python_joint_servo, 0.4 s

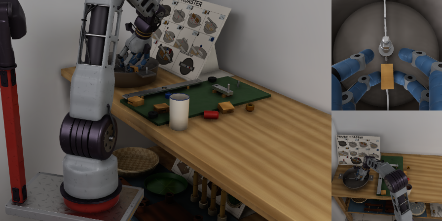R joints 3 14 106 31 48 12, 872 64 55, 27 37 -89, 83 -56 2, 34, tips 18 -25 146, 18 25 147, -18 15 144, -18 -14 144. Torso joints 173. Camera -901 -531 656, 89 23 -38, 26 -97 2
arm.servo_j([0.060, 0.248, 1.856, 0.546, 0.846, 0.204])
arm.gripper.move(0.034)
arm.move_thumb(0.018, -0.025, 0.146)
arm.move_index(0.018, 0.025, 0.147)
arm.move_middle(-0.018, 0.015, 0.144)
arm.move_ring(-0.018, -0.014, 0.144)
torso.move(0.173)

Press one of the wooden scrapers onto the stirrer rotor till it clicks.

arm.servo_j([0.104, 0.233, 1.908, 0.736, 0.826, 0.020])
arm.move_middle(-0.018, -0.002, 0.136)
arm.move_ring(-0.018, 0.003, 0.136)
